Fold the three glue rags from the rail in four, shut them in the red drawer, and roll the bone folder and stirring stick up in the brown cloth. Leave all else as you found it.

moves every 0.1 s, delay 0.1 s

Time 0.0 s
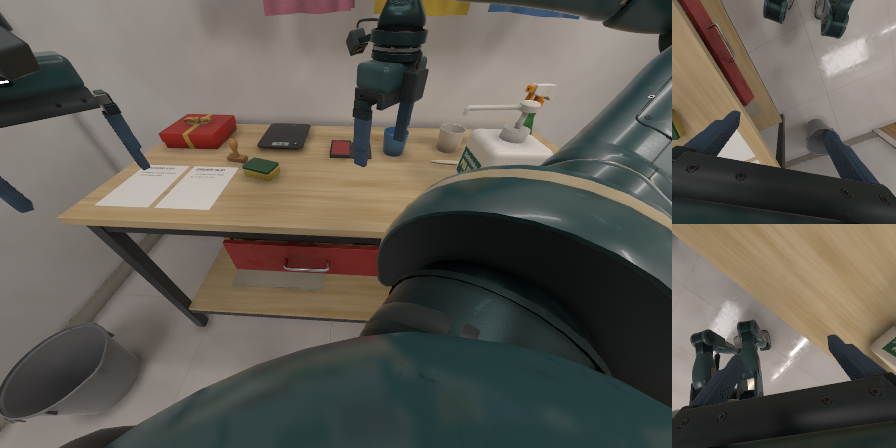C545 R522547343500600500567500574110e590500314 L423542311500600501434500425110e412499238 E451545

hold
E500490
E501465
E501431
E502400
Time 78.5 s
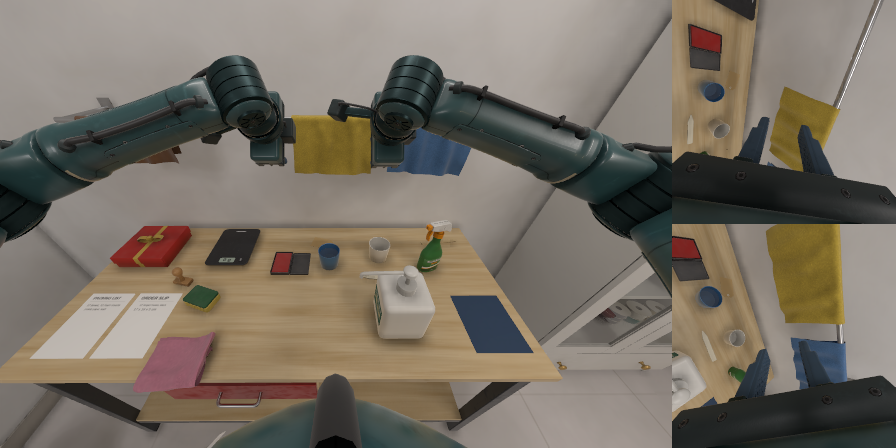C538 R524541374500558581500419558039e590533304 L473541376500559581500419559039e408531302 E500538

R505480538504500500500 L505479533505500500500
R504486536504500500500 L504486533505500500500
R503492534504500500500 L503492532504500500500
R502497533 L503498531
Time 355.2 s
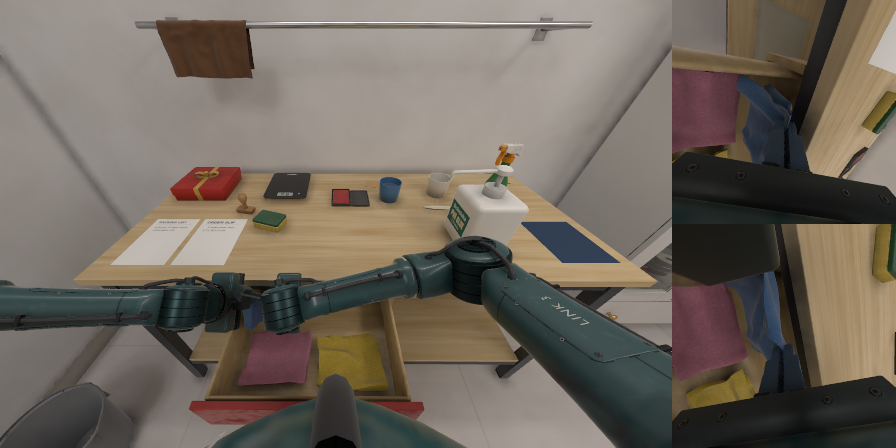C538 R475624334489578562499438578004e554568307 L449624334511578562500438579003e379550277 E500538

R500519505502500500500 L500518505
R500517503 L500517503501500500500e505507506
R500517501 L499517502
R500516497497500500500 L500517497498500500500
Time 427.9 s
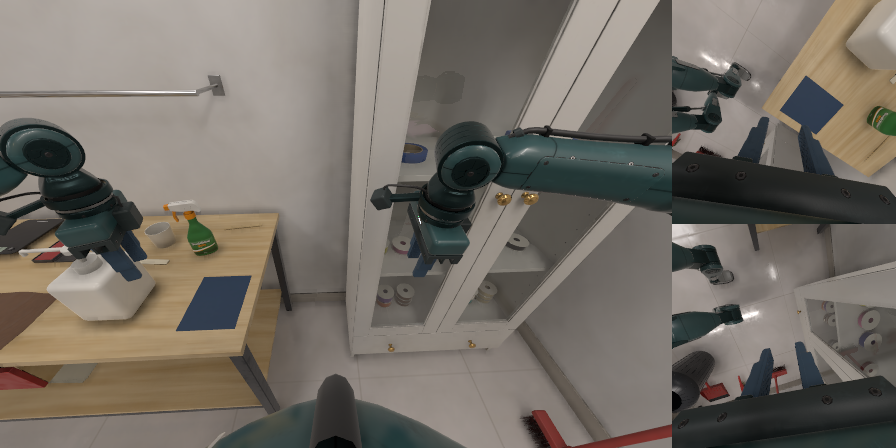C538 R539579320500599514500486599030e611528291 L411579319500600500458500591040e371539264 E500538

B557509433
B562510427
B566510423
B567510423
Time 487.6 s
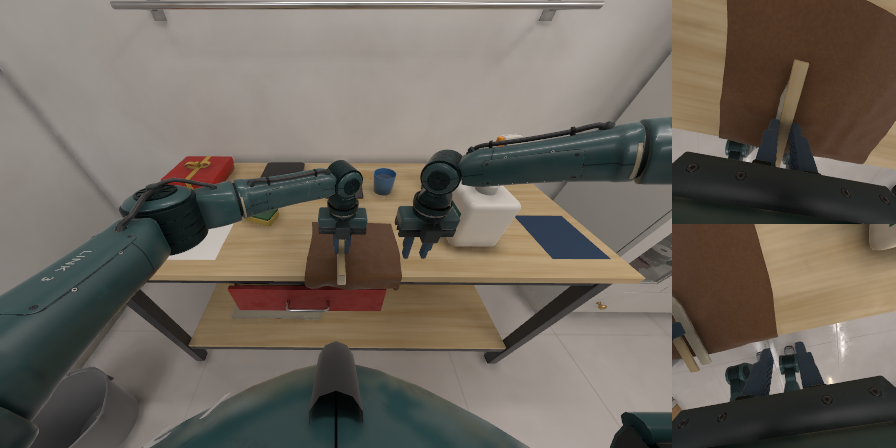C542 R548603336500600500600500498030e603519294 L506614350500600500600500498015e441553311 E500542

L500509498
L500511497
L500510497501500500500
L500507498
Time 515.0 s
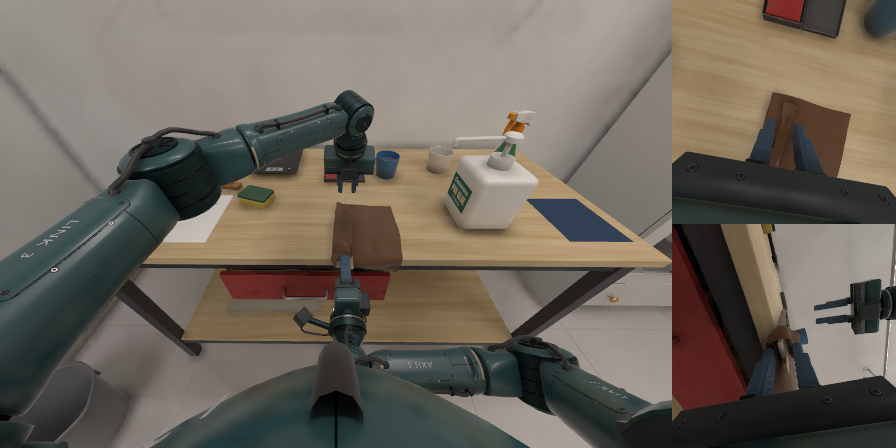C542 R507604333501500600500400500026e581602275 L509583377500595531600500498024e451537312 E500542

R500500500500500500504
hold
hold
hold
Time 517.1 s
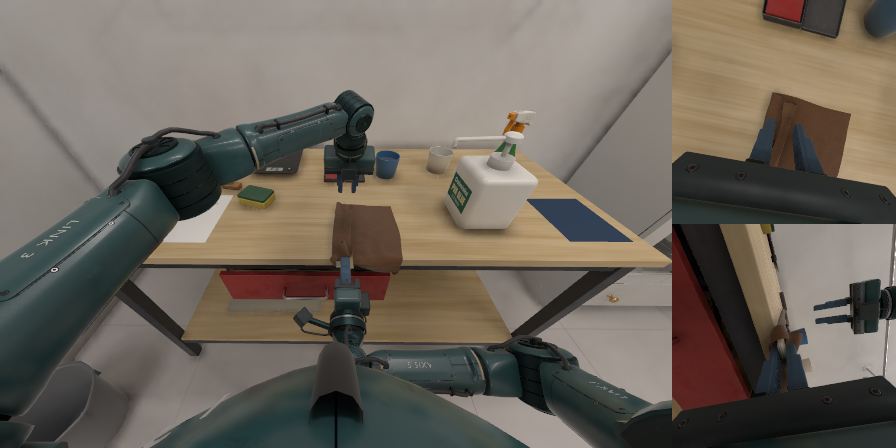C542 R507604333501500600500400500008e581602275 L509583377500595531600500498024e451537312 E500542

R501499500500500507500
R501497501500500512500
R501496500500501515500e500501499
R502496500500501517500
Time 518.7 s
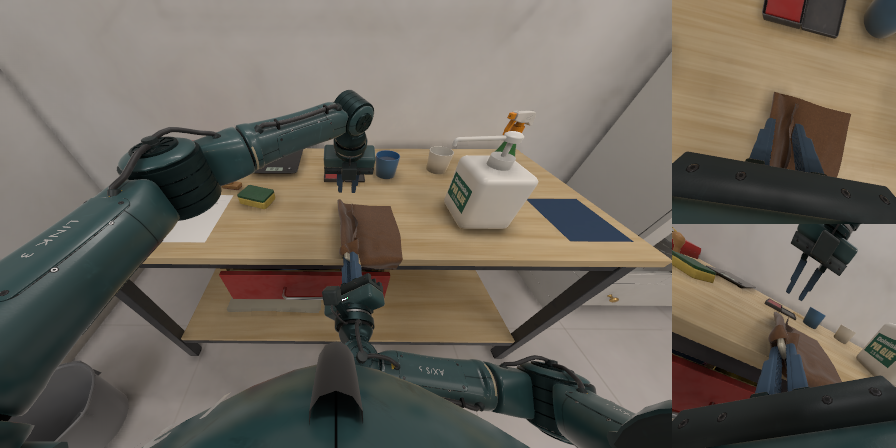C542 R511600333501501600579438499008e584606268 L509583377500595531600500498024e451537312 E500542

R503498500501500517500
R503498500501500517500e502501497
R503498500500500517500
R503498500500500517500
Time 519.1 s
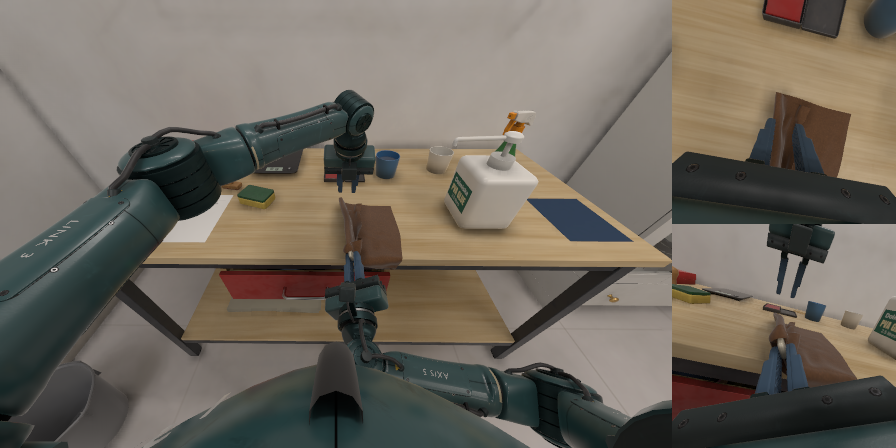C542 R512599333501500600591460499008e585606266 L509583377500595531600500498024e451537312 E500542

R503499500500500517500
R503499500500500517500
R503498500500500517500
R503498500501500517500e502500496
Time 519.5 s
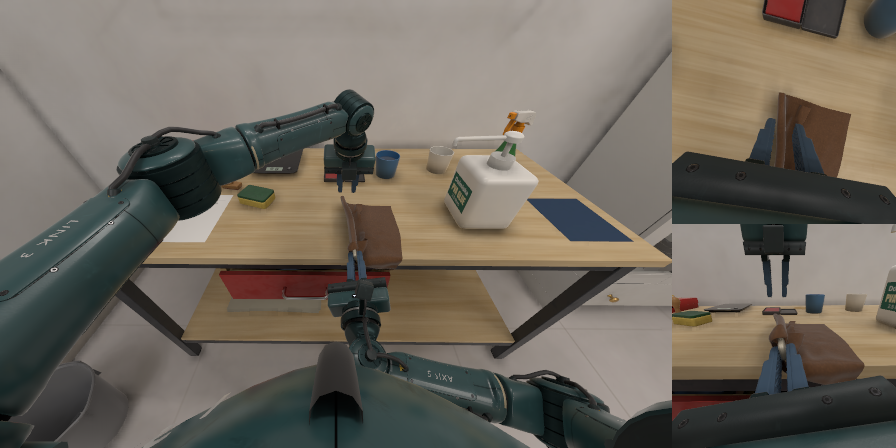C542 R513598333501501600599484499008e585608263 L509583377500595531600500498024e451537312 E500542

R504499500501501516500
R504500500500500516500
R503499500500500516500
R502499500500500514500
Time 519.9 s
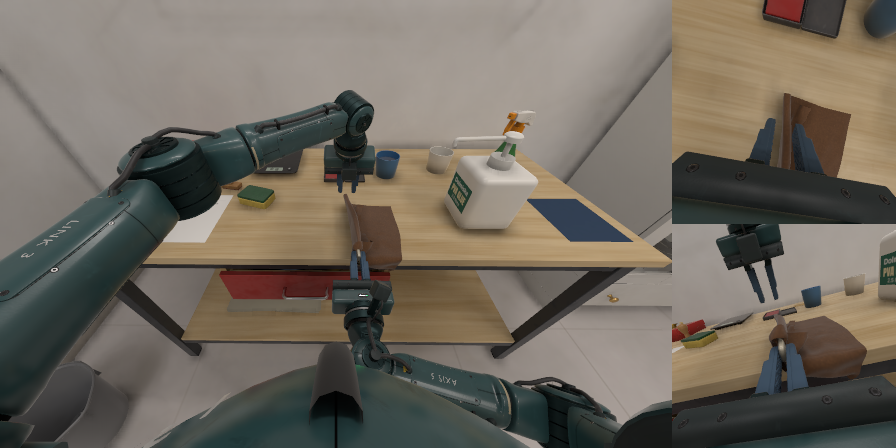C542 R515598334501500600600507499008e586608260 L509583377500595531600500498024e451537312 E500542

R502500499501500510500
R501500499501500505500
hold
hold
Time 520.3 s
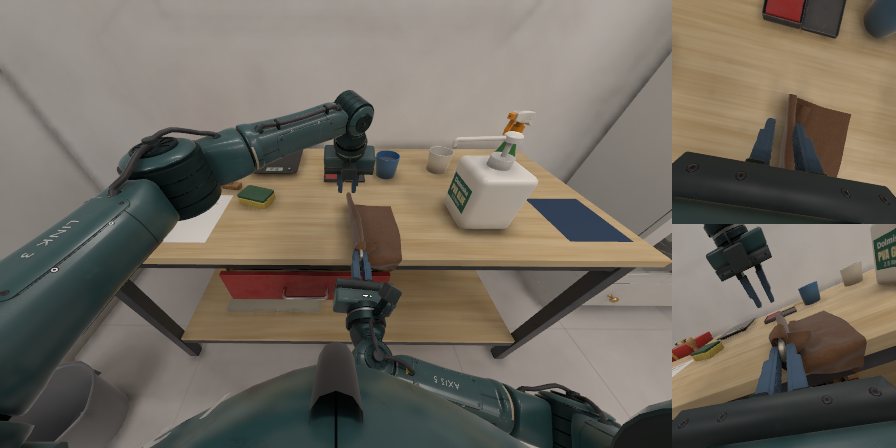C542 R515598333501500600599517499008e586609259 L509583377500595531600500498024e451537312 E500542

R500500501500500500500
hold
hold
hold
R501500500500500504500
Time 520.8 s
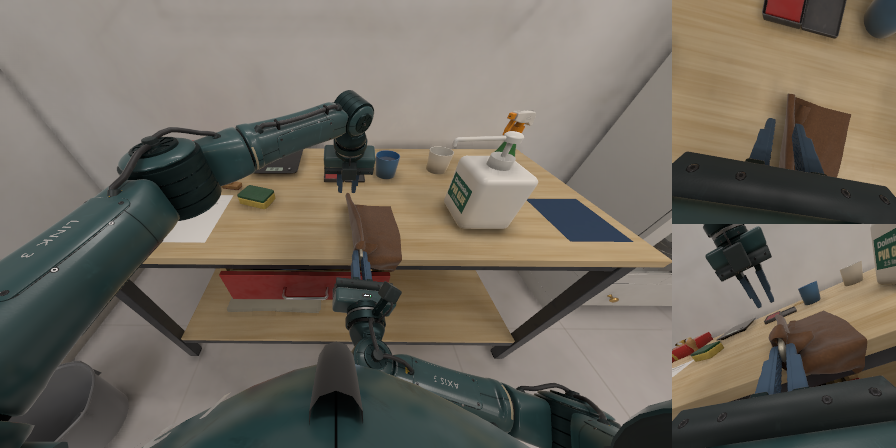C542 R515598333501500600599517499008e586609259 L509583377500595531600500498024e451537312 E500542

R502500500500500508500
R503499500500500512500e502500498
R503499500500500515500
R503499500500500517500
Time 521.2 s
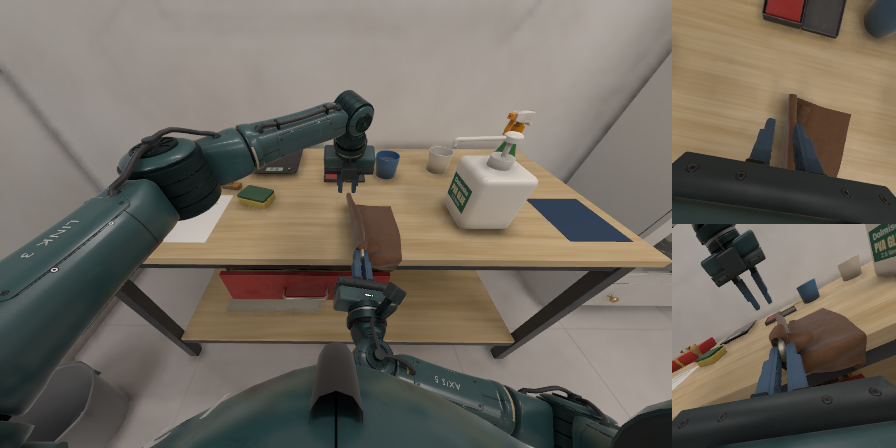C542 R516598334501500600596529499008e586609258 L509583377500595531600500498024e451537312 E500542

R503500499500500518500
R503500500500501518500
R503500500500501517500e500501496
R502500500501500517500
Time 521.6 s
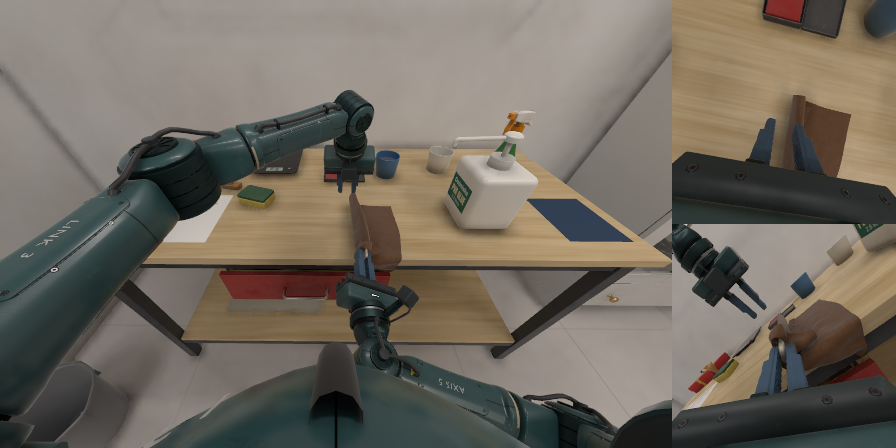C542 R517598333502501600585553498008e586610255 L509583377500595531600500498024e451537312 E500542

R503500500501500517500
R503501500500500518500
R502500500500500518500
R502500500500500517500
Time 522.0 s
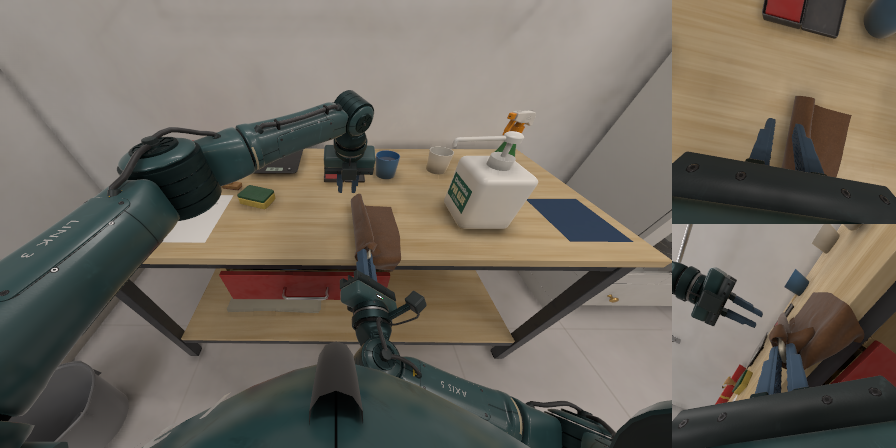C542 R518598333502501600569573498008e586611252 L509583377500595531600500498024e451537312 E500542

R502501500500500517500
R502501500501500518500e501501496
R502501500501500518500
R502501500500500517500
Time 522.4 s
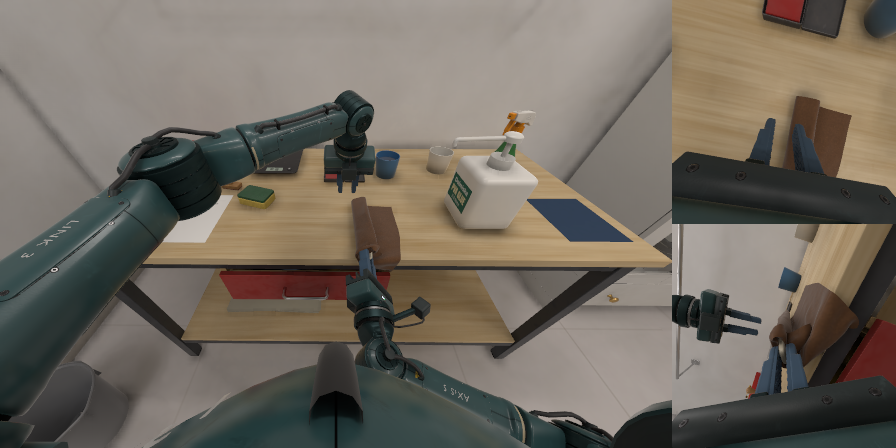C542 R519598333502500600548588499008e586611250 L509583377500595531600500498024e451537312 E500542

R501501500500500517500
R501501500501500517500
R501501500501500517500
R501502500500500517500e499501496
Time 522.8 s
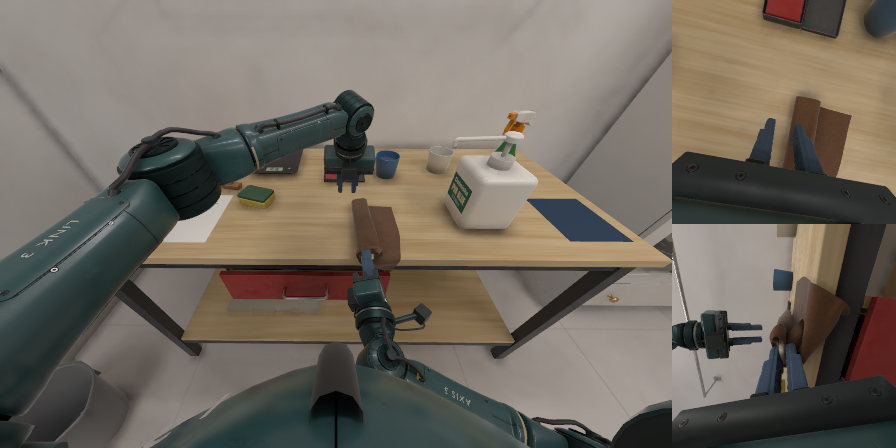C542 R520598333502500600525597500008e586612247 L509583377500595531600500498024e451537312 E500542

R501501500500500517500
R501501500500500514500
R500501500500500510500
R500500500500500505500
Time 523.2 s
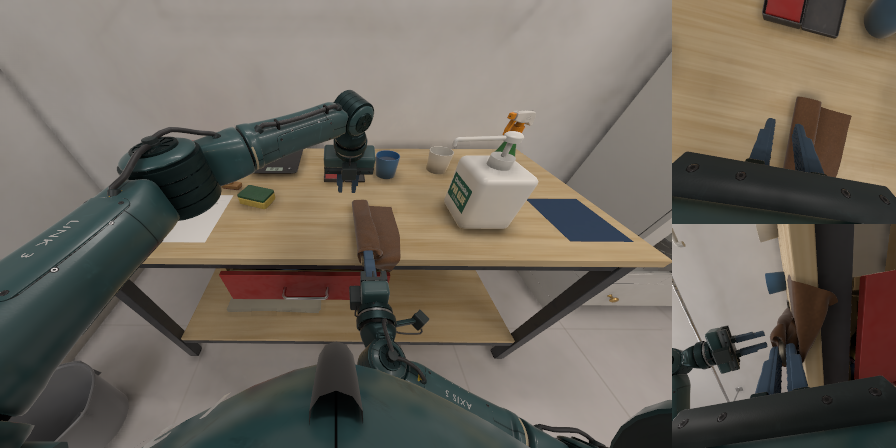C542 R520599333501500600503600500008e585612245 L509583377500595531600500498024e451537312 E500542

R500500500
hold
hold
hold
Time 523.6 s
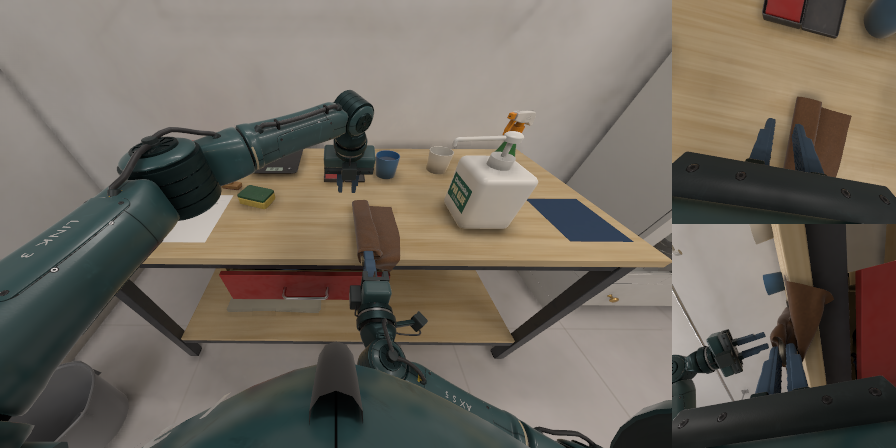C542 R520599333501500600500600500008e585613245 L509583377500595531600500498024e451537312 E500542

hold
R500501500
R500503499501500501500
R500505499
R500505499
R500504500
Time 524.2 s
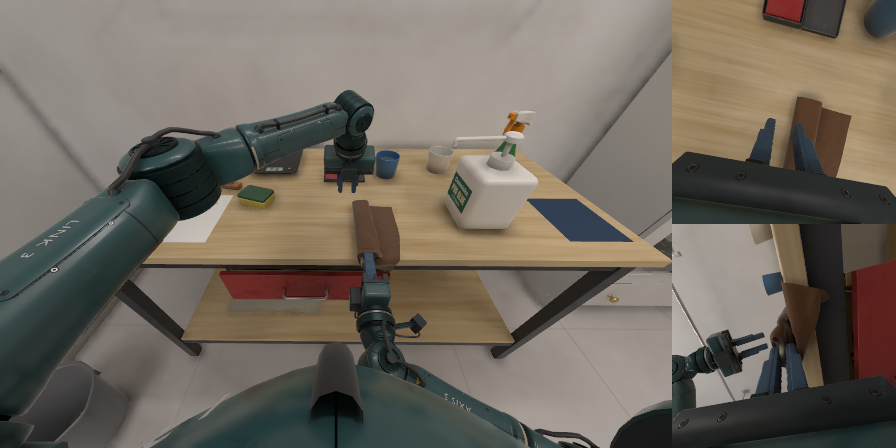C542 R520601333501500600499600500008e585613244 L509583377500595531600500498024e451537312 E500542

R501504500
hold
hold
hold
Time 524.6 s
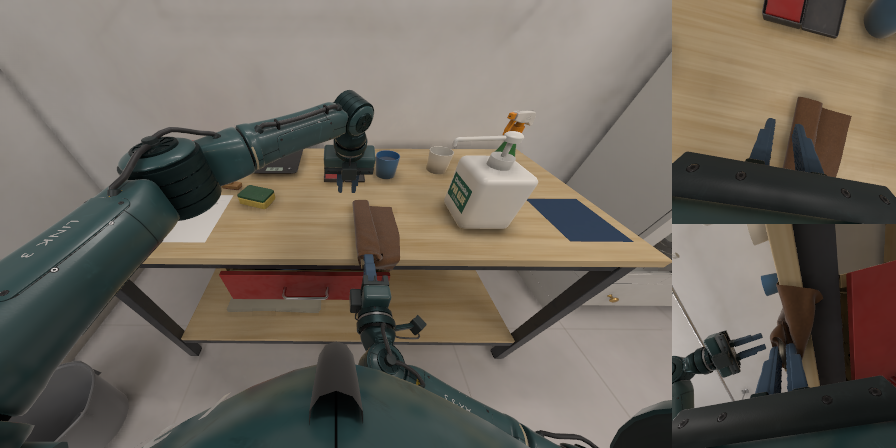C542 R520602333501500600499600500008e585613244 L509583377500595531600500498024e451537312 E500542

hold
R500500500500500500538
hold
hold
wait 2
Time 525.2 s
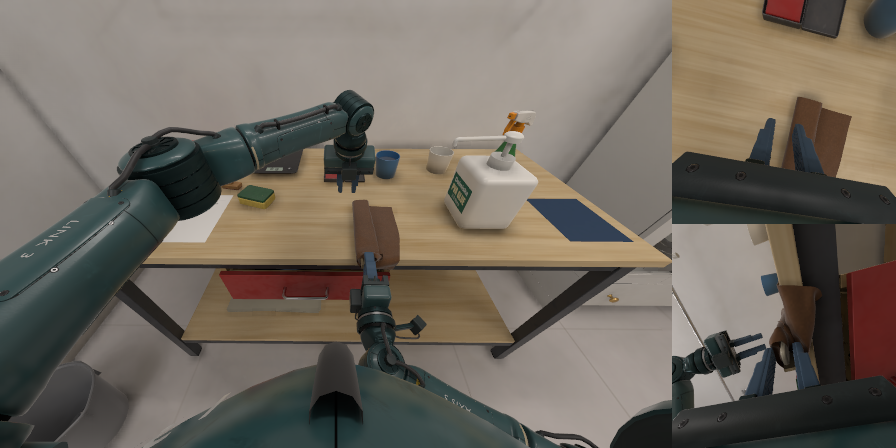C542 R520602333501500600499600500033e585613244 L509583377500595531600500498024e451537312 E500542

hold
hold
hold
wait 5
R499500500500501499500
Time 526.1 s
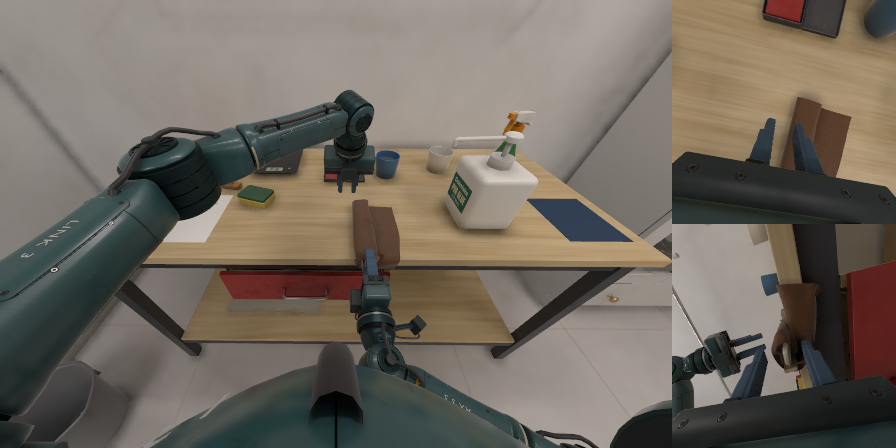C542 R520602333501500600499600500046e585613244 L509583377500595531600500498024e451537312 E500542

R499500498
R500500496
R500500493
R500500490e504499497
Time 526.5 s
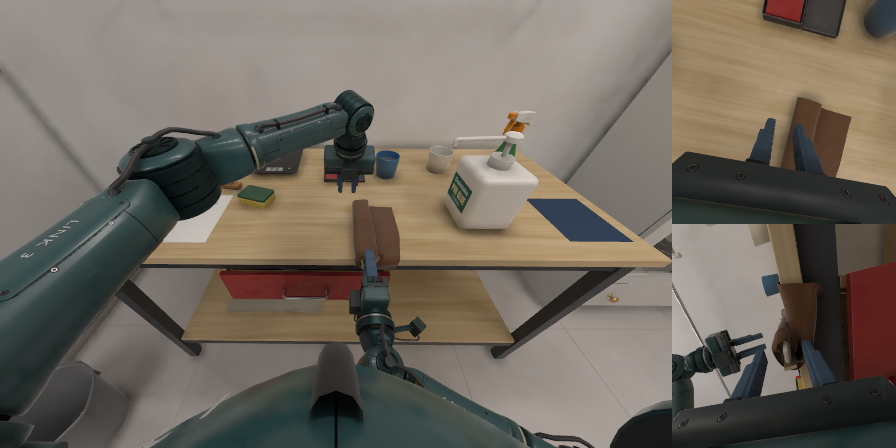C542 R520602332502500600500600500046e585613243 L509583377500595531600500498024e451537312 E500542

R500500488500500499500
R500499488500500498500
R500500487500500496500
R499500487500500495500
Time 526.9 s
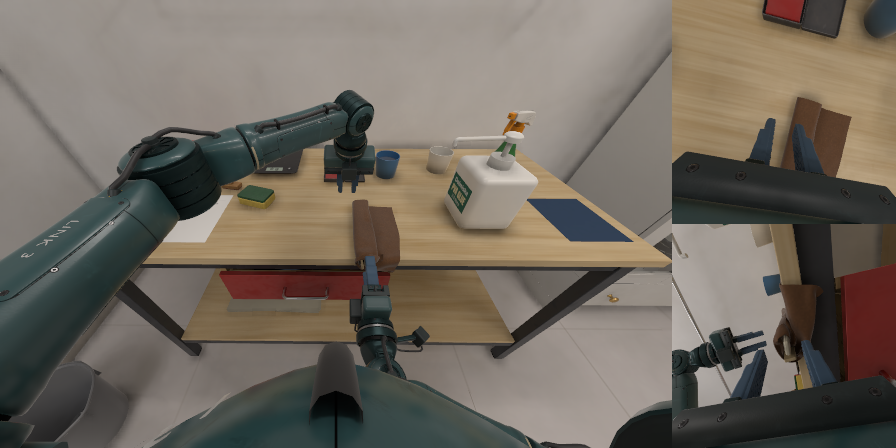C542 R520602326502500600503600500046e586613241 L509583377500595531600500498024e451537312 E500542

R499500487500500495500
R499500490500500496500
R500501493
R500500497500500499500
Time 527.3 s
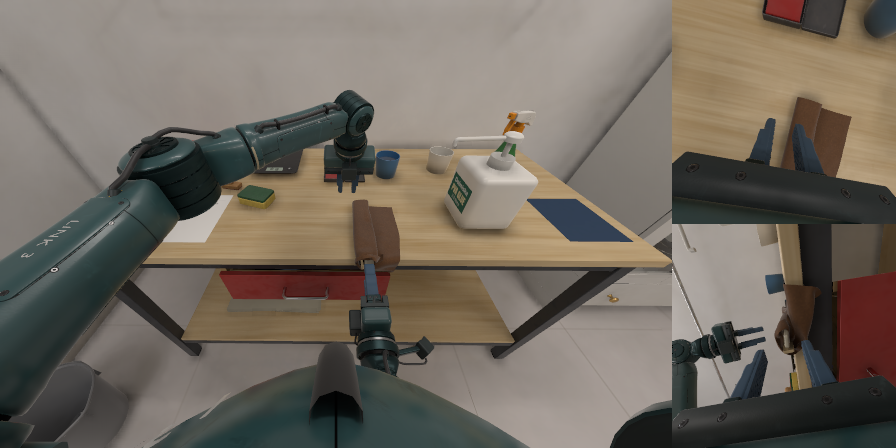C542 R519602322502500600509600500046e587613238 L509583377500595531600500498024e451537312 E500542

R500500499
hold
hold
R500500500500500488500
R500500500499500475500e502499507
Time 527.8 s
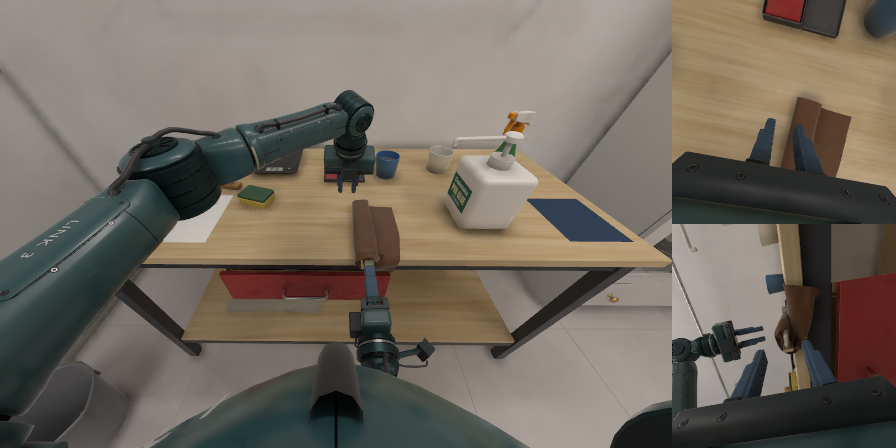C542 R519602322502500600515599500046e587612238 L509583377500595531600500498024e451537312 E500542

R500500500499500462500
R500500500499500453500e504497512
R500500500499500448500
R500500500499500447500e504496513
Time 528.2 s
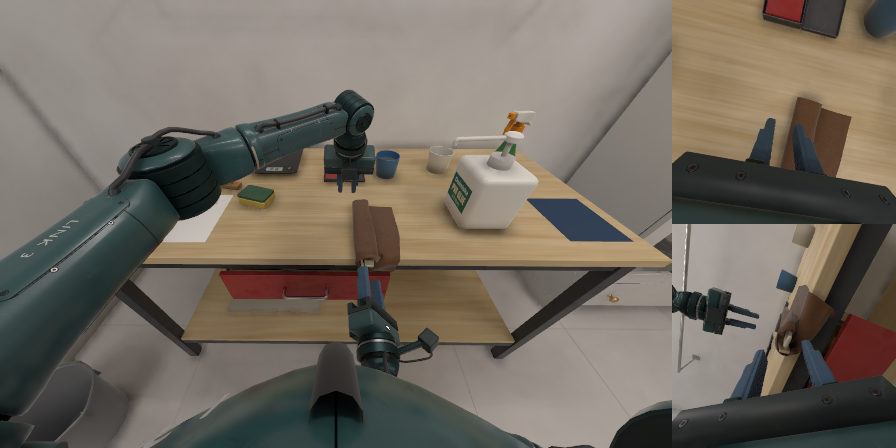C542 R519602322502500600570571499046e589611243 L509583377500595531600500498024e451537312 E500542

R500500500499500447500
R500500500499500447500
R499500500499500447500e503496513
R499500500500500447500
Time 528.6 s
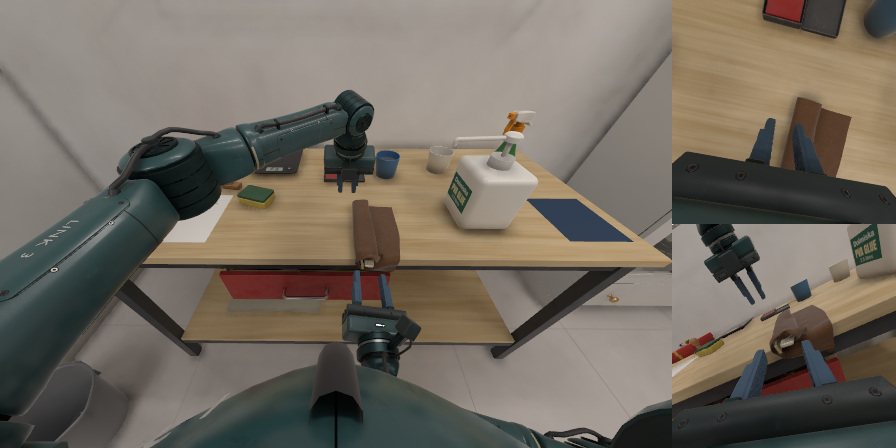C542 R519602322502500600600502498046e590610248 L509583377500595531600500498024e451537312 E500542

R500500500500500447500
R500500500499501447500e503496513
R500500500499500447500
R500500500499500447500
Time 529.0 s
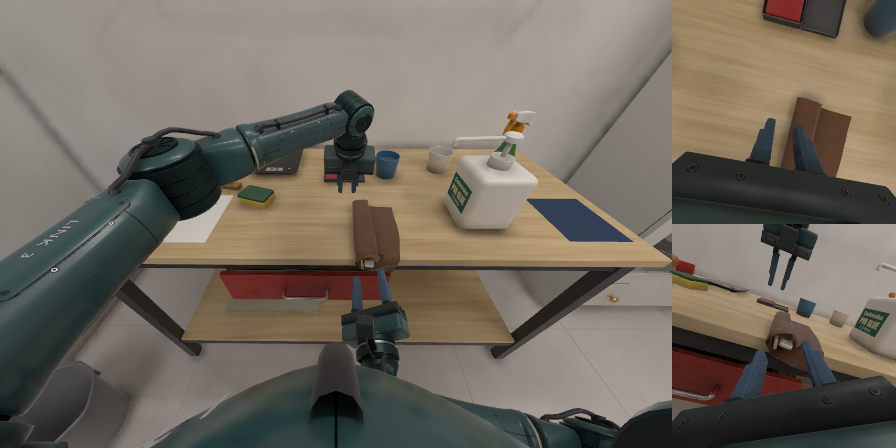C542 R519602322502499600574432498046e592608253 L509583377500595531600500498024e451537312 E500542

R500500500499500447500e502495514
R499500500499500447500
R500500501500500447500
R500500500500500447500e501493514
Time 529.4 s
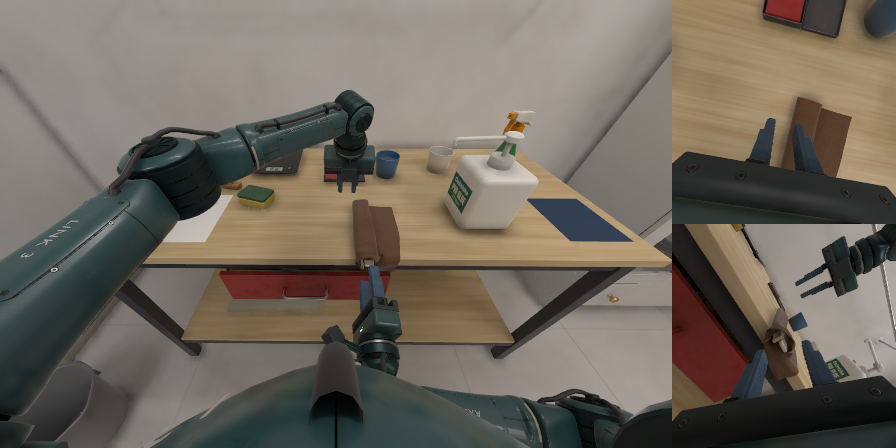C542 R519602322501499600506400499046e593606258 L509583377500595531600500498024e451537312 E500542

R500500500499501447500
R500500500499501447500
R499500500499500447500e501493515
R500500500499500447500
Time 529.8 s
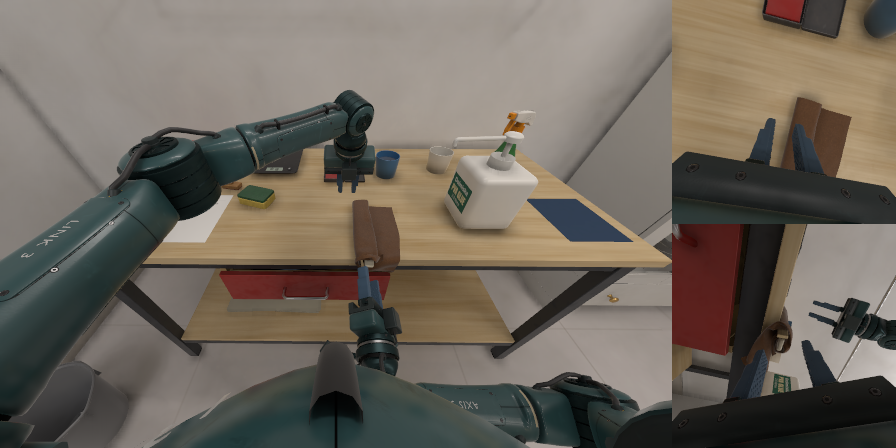C542 R519602322502500600435424501046e593603264 L509583377500595531600500498024e451537312 E500542

R500500500499500448500
R500500500499500449500e500492515
R500500500500500457500
R499500500500500467500
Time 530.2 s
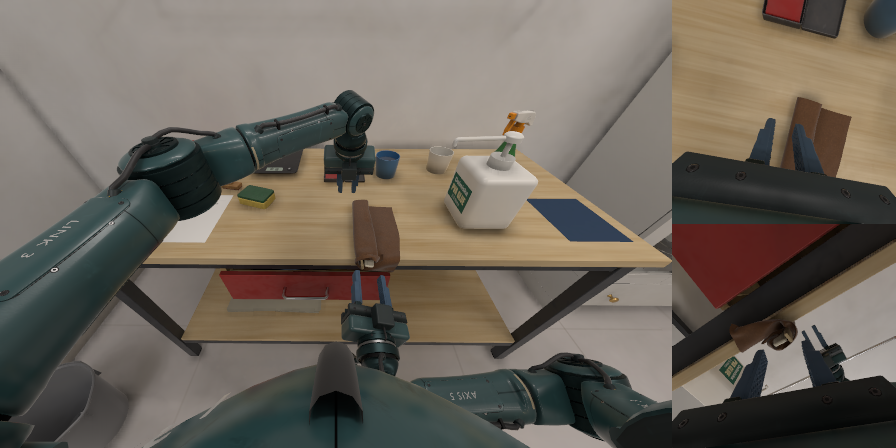C542 R520602322502500600401484502046e593600270 L509583377500595531600500498024e451537312 E500542

R499500500500500482500
R500500500500500493500
hold
R500500500
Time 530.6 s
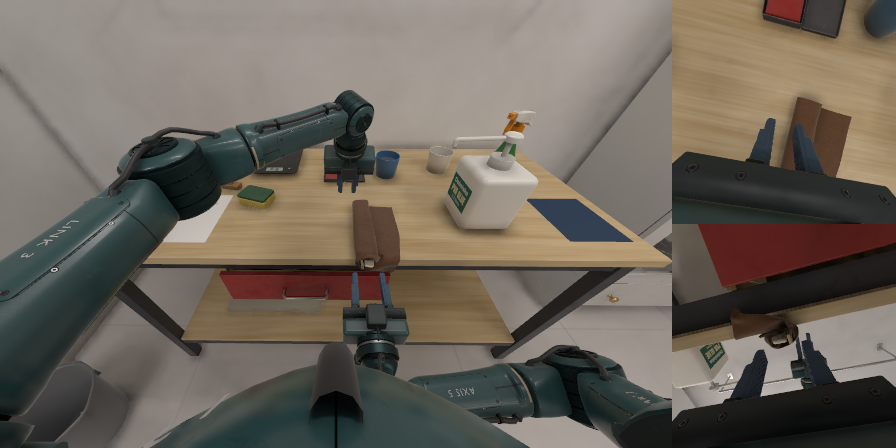C542 R519602322502500600400501502046e593600271 L509583377500595531600500498024e451537312 E500542

hold
R500500503
R501501505
R501501506500500501500
R500501506
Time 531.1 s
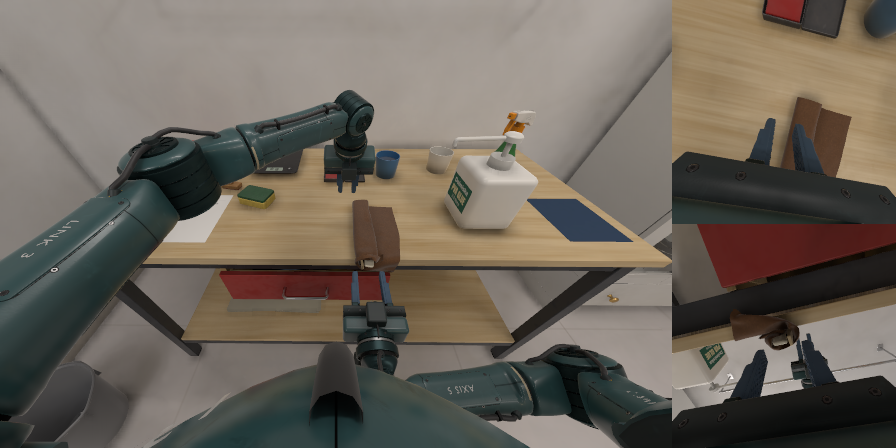C542 R520602323502500600400500502046e593599271 L509583377500595531600500498024e451537312 E500542

R500501506
R500501506499500501500
R500500506
R500500506
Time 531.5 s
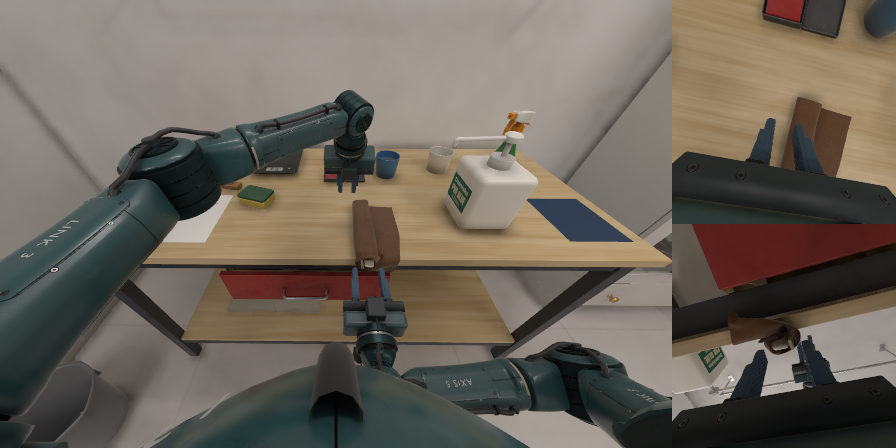C542 R520602326502500600400499502046e593599272 L509583377500595531600500498024e451537312 E500542

R500500506
R500500506
R500500506
R500500506
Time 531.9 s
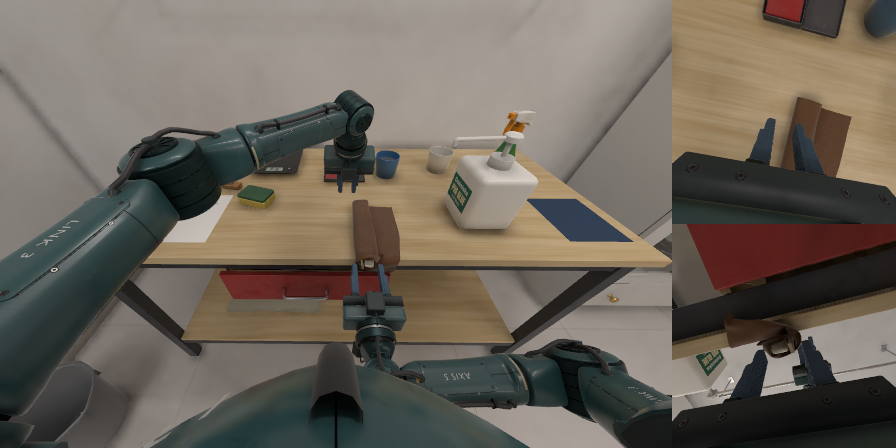C542 R520602328502500600400499502046e593598273 L509583377500595531600500498024e451537312 E500542

R500500506
R500500506
R500500505
R500500505
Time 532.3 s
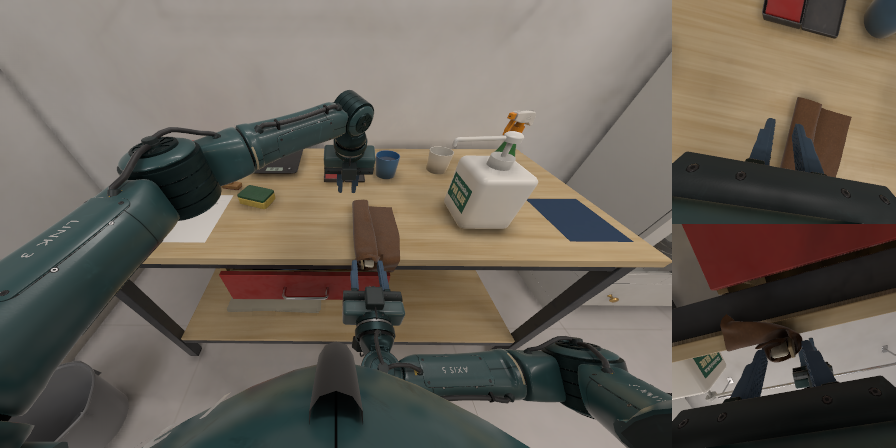C542 R520602331502500600400499502046e593598274 L509583377500595531600500498024e451537312 E500542

R500500506
R500500505
R500500504
hold
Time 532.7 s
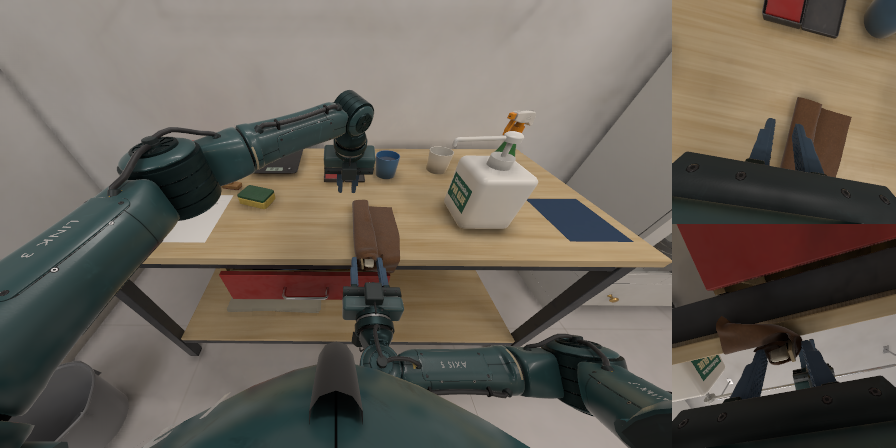C542 R520602333502500600400499502046e593597274 L509583377500595531600500498024e451537312 E500542

hold
hold
R500500500500499500495
hold
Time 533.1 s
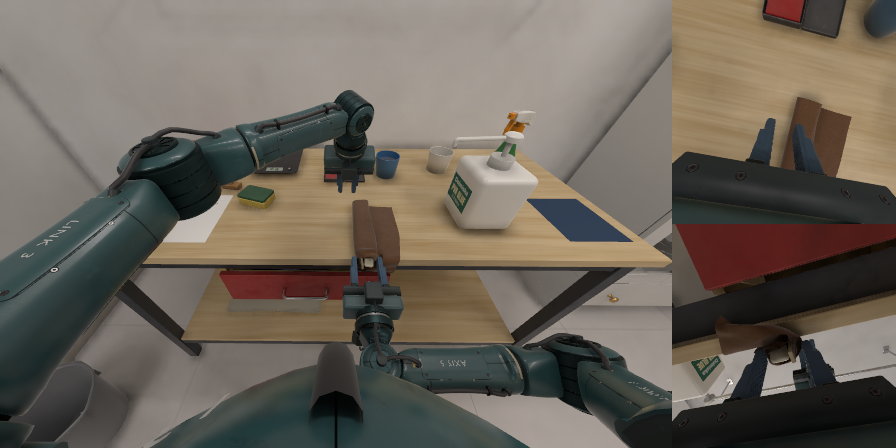C542 R520602333502500600400499502041e593597274 L509583377500595531600500498024e451537312 E500542

R500500500500500500495
hold
R500500500500500500495
Re500498503
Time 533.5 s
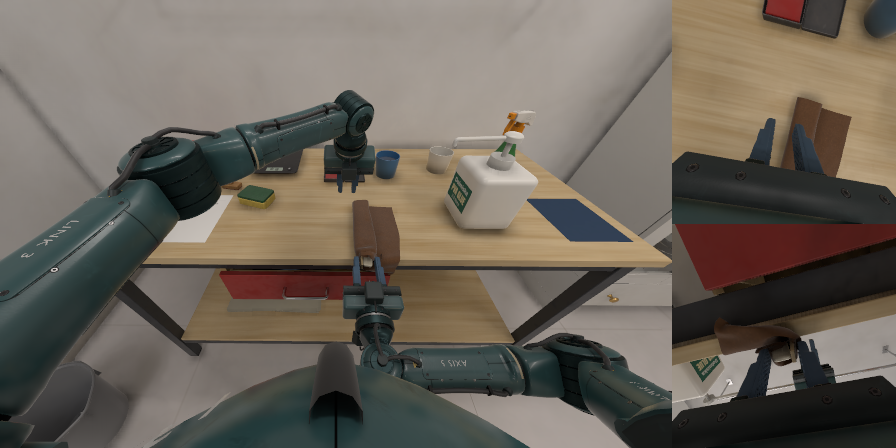C542 R520602333502500600400499502031e593597274 L509583377500595531600500498024e451537312 E500542

R500500500500500500495
hold
R500500500500500500495
hold
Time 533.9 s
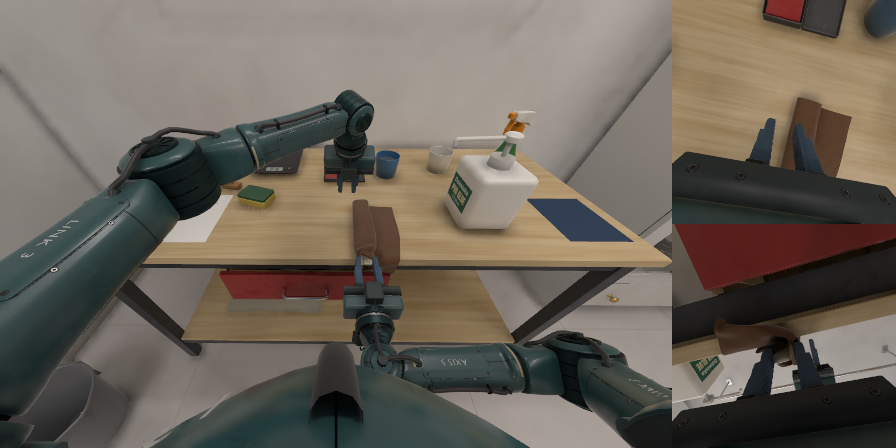C542 R520602333502500600400499502027e593597275 L509583377500595531600500498024e451537312 E500542

R500500500500500500495
R500500500500500500504
hold
hold
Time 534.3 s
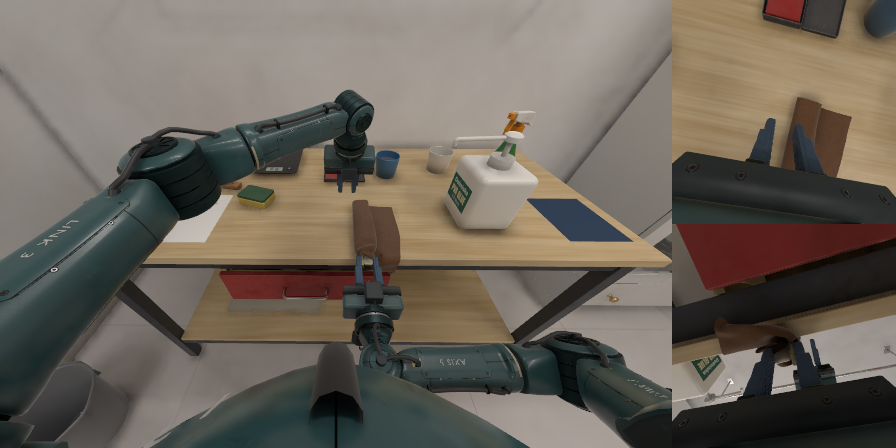C542 R520602333503500600400499503027e593597275 L509583377500595531600500498024e451537312 E500542

hold
hold
hold
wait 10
R500500500500499503500
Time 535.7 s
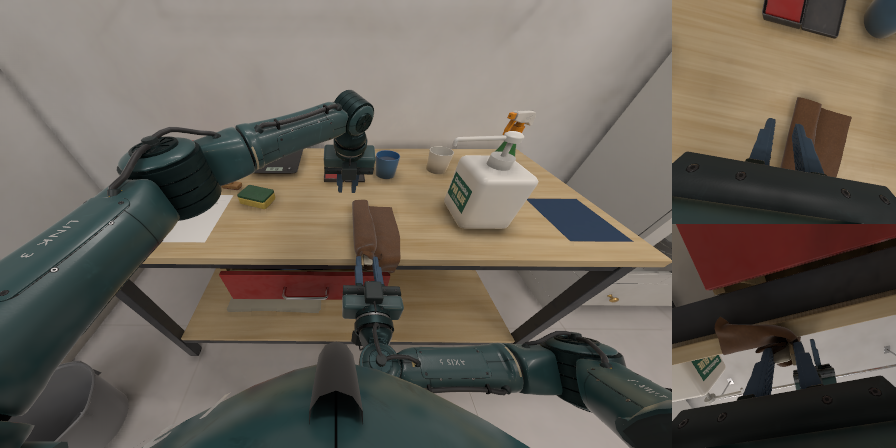C542 R520602333503500600400499503027e593597275 L509583377500595531600500498024e451537312 E500542

R500500500500499507500
R501499500500499512500
R501498500501499516500
R501497500501499518500
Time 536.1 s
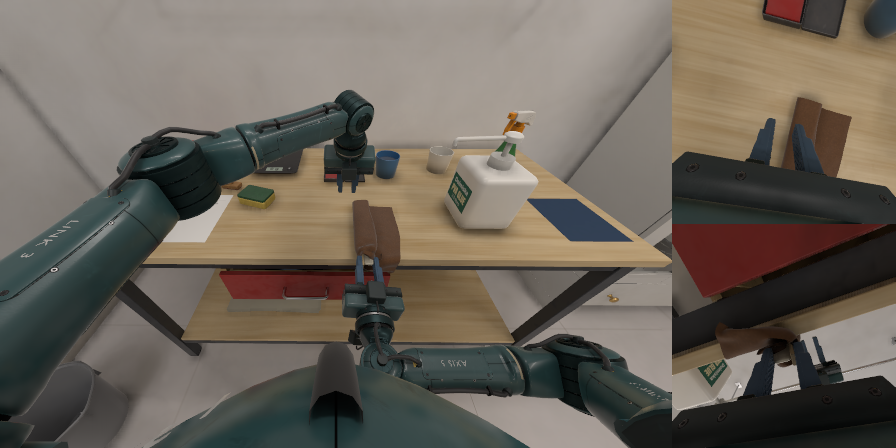C542 R520602333503500600401483503027e593598273 L509583377500595531600500498024e451537312 E500542

R501498500501499518500
R502498500501498518500
R502498500501498518500
R502498500501499518500e504500497
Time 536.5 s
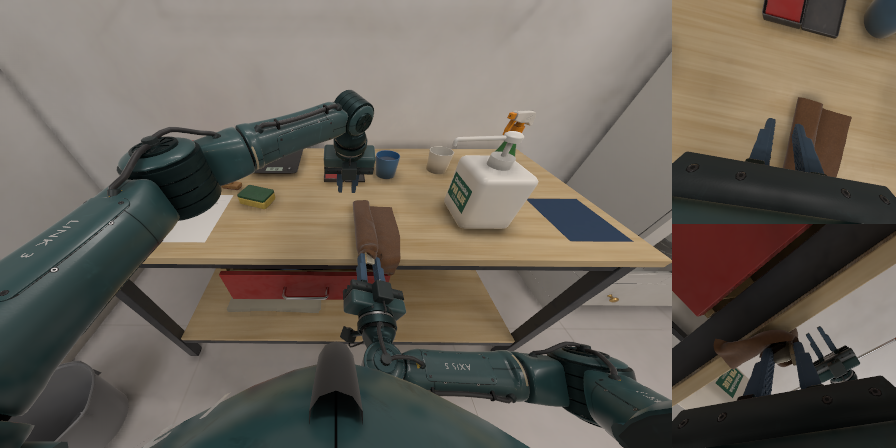C542 R521601333501500600409458501027e595599271 L509583377500595531600500498024e451537312 E500542

R502498500501499518500
R502498500501499518500
R502498500501499518500
R502498500501499517500
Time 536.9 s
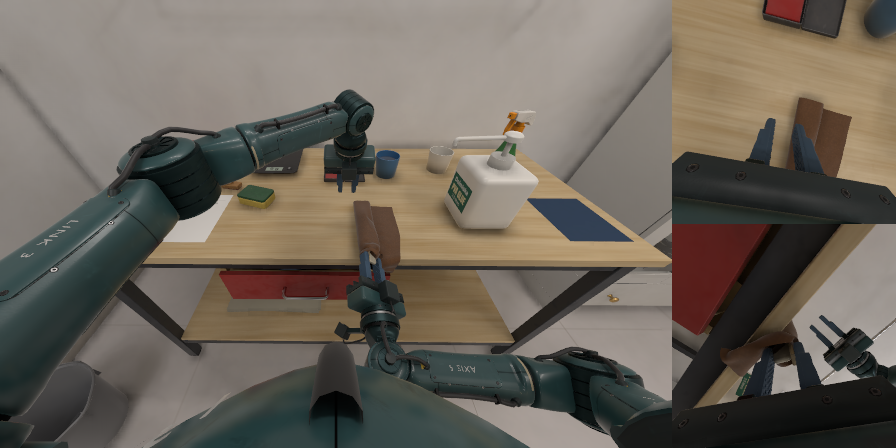C542 R522600333501500600423436501027e595599269 L509583377500595531600500498024e451537312 E500542

R502498500501499517500
R502498500501499518500
R502498499501499518500
R503498500501500518500
